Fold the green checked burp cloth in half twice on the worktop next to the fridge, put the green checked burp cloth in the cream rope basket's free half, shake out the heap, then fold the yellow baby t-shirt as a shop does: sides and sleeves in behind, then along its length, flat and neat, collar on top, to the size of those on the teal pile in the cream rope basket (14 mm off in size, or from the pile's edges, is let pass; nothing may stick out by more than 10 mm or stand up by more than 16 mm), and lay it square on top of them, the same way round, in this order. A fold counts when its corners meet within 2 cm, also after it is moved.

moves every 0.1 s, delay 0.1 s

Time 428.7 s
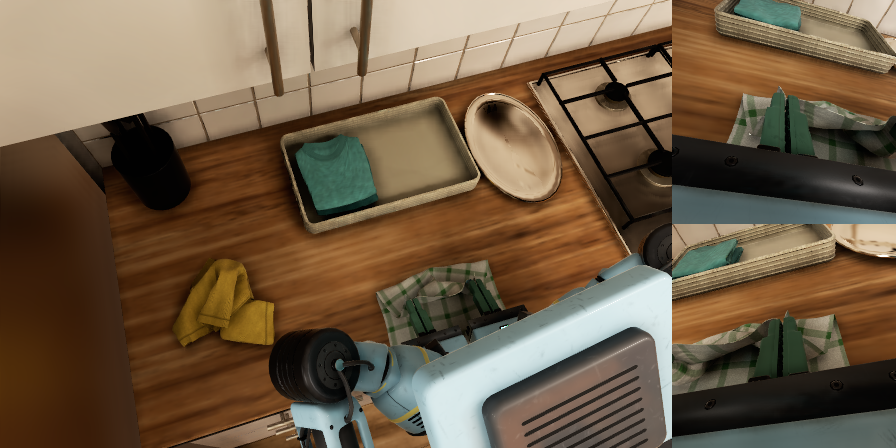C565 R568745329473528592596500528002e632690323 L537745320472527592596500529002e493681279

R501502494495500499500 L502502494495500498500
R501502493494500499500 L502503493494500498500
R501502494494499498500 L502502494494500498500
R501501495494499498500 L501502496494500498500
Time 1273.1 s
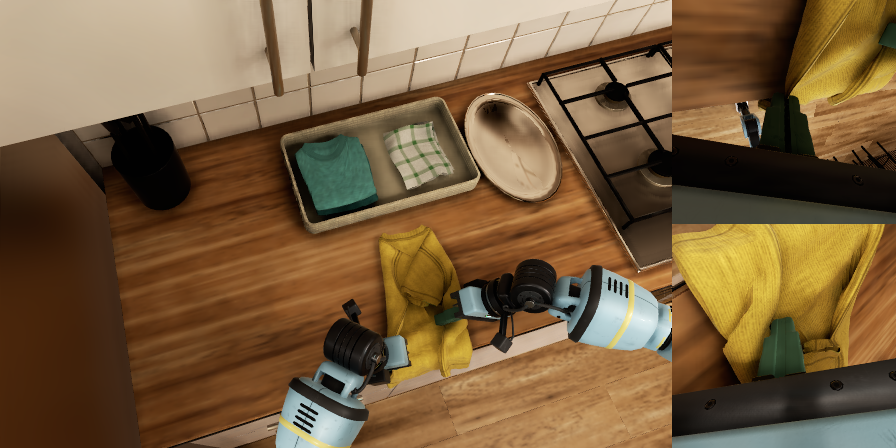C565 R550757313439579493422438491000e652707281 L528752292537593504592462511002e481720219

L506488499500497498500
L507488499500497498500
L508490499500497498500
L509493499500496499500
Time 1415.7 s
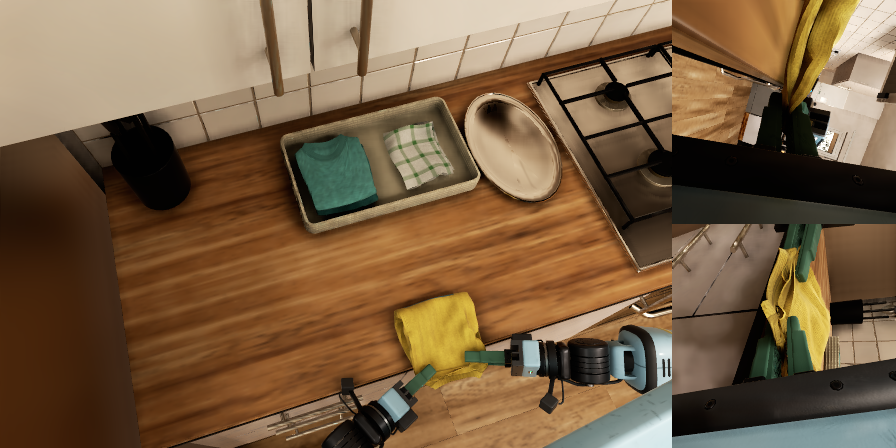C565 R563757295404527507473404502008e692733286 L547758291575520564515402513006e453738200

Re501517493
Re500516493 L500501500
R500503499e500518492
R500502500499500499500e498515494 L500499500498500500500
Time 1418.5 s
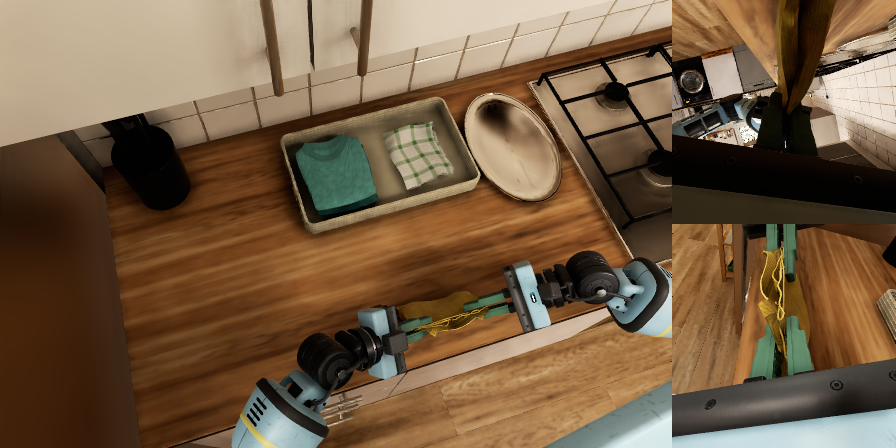C565 R558731310409536482466457584007e679729293 L543730306584541537481457588006e457722220

R496488514487502497500 L496489514488498496500
R496488514487503497500 L496488514488498496500
R497488514487503497500 L496487514488498496500
R497487513488502497500 L497486513488498496500
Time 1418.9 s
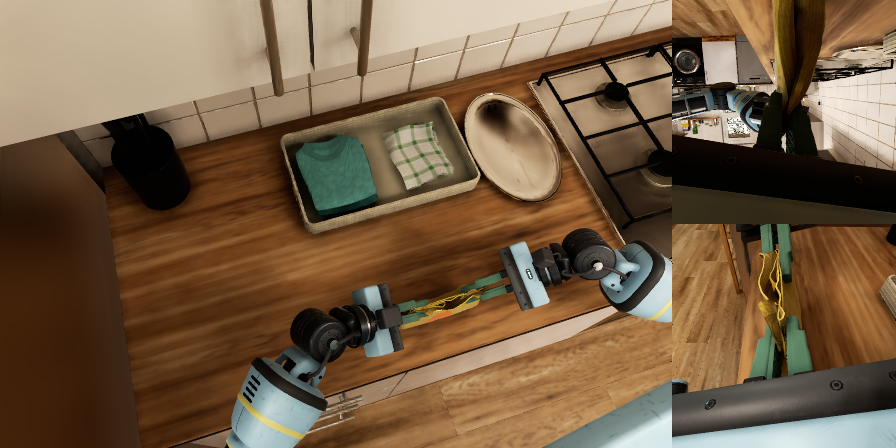C565 R556725317410537477468478592007e673726296 L541724313585542531476478595006e460718226

R497486511491502497500 L497486511490498496500
R497485510493502498500 L496485510493498497500
R497484509494502499500 L497484509494498498500
R497483508494502499500 L498483508494498498500
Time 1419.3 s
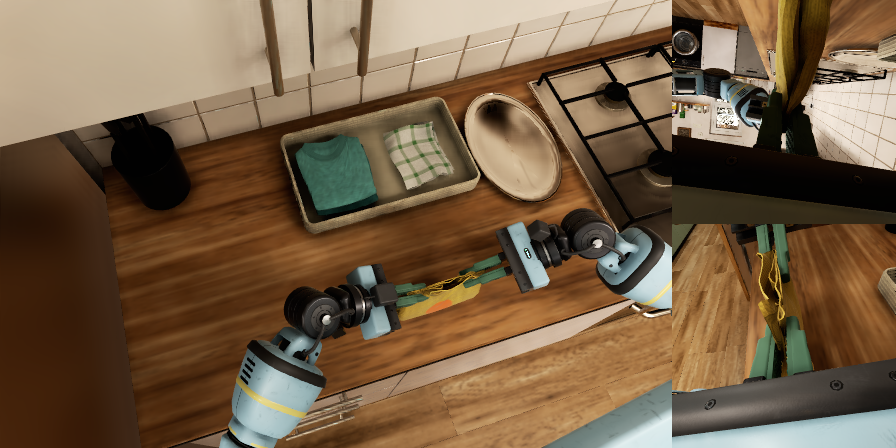C565 R555718322410537475470492595007e668722298 L539718317587541528473492596006e464714232

R498484507495501498500 L498485507495498498500
R499487506496501499500 L498487506496499499500
R499490504497501499500 L499490504497499499500
R499494502498501499500 L499493502
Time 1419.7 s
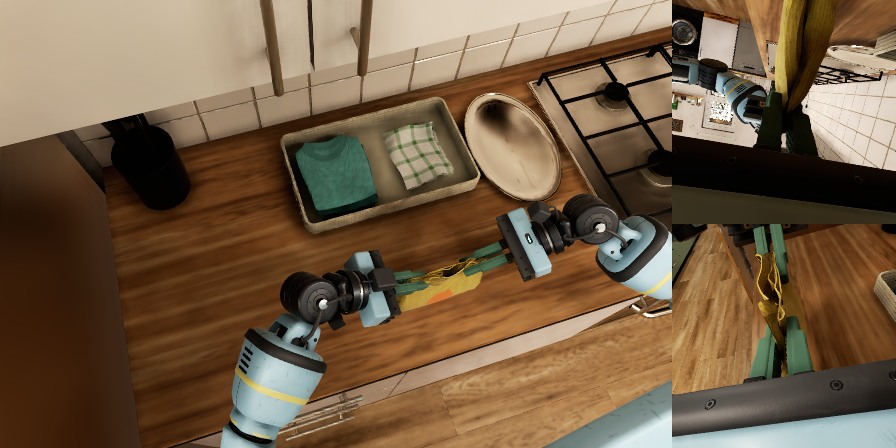C565 R554712325411536474471499596007e665718299 L539712320587541526471499596006e466711235

R499497501
R500499501499500500500
hold
hold
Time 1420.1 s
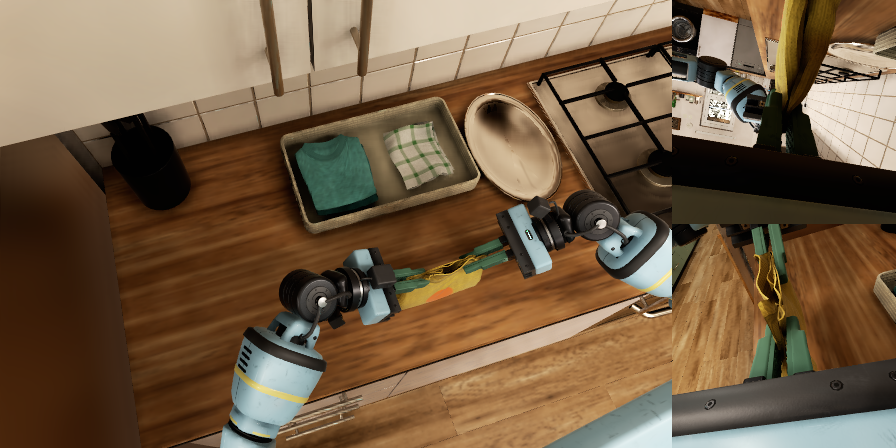C565 R554711325411537473471500596007e664716299 L538710320587541527471500596006e467710235

L500500500499500500500
hold
hold
hold
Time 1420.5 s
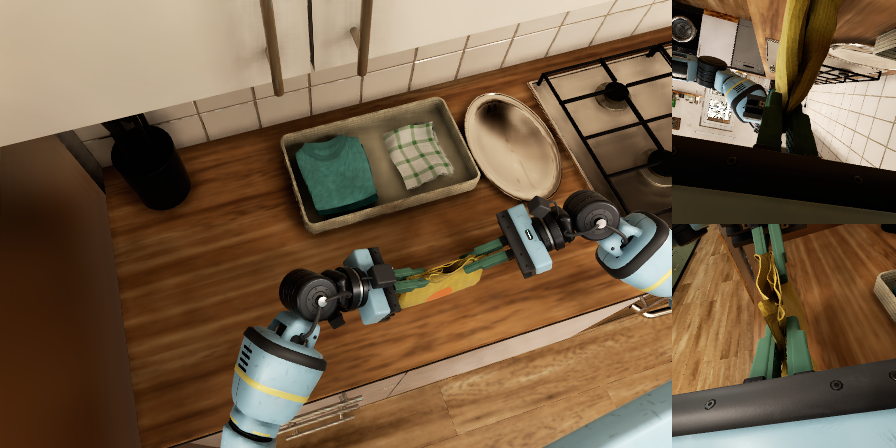C565 R554711325411537473471500596007e664716299 L538710321587541527471501596006e467710235

hold
hold
hold
hold
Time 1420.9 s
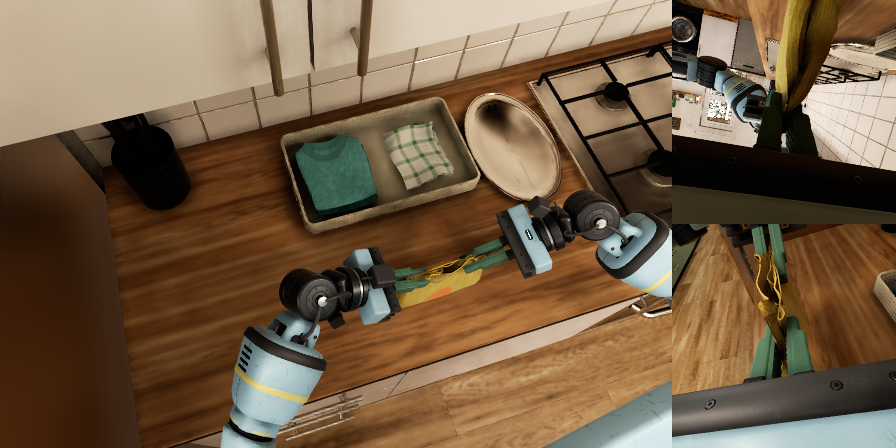C565 R554711325411537473471500596007e664716299 L539710321587541527471501596006e467710235

hold
hold
hold
hold
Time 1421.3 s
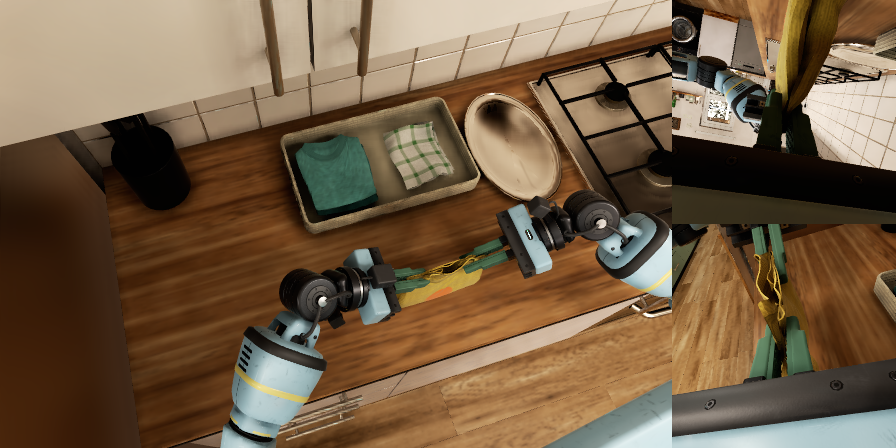C565 R554711325411537473471500596007e664716299 L539710321587541527471501596006e467710235

hold
hold
hold
hold
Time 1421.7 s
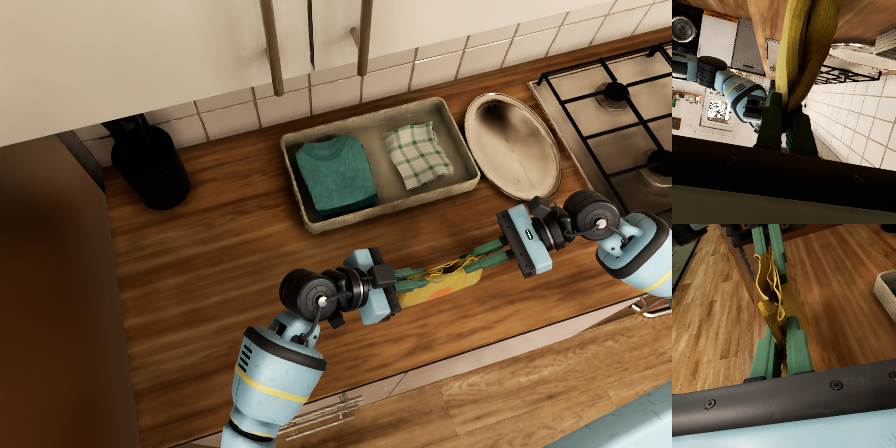C565 R554711325411537473471500596007e664716299 L539710321587541527471501596006e467710235

B502501500
B509503500
B520507500
B532512500
